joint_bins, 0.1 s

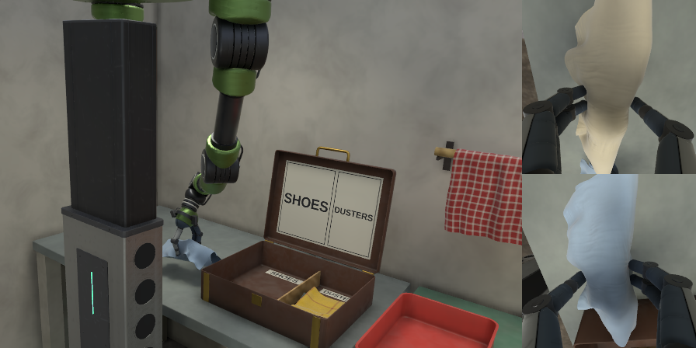R joints -52 22 50 31 -98 49, 315 169 887, 0 0 -100, 100 0 0, 58, tips 0 -40 145, 12 35 146, -12 35 146. L joints 58 -10 90 38 -62 110, 314 480 887, 0 0 -100, 100 0 0, 58, tips 0 38 145, 12 -39 147, -12 -36 146. Torso joints 840. Base. Camera -779 -905 1532, 80 56 -23, 58 -81 5

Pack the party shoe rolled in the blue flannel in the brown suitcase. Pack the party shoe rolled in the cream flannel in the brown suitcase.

129 126 133 131 128 135 87 128 128 128 128 128 128 128 128 128 128 129 129 131 123 122 87 128 128 128 128 128 128 128 128 128 128 128 128 128
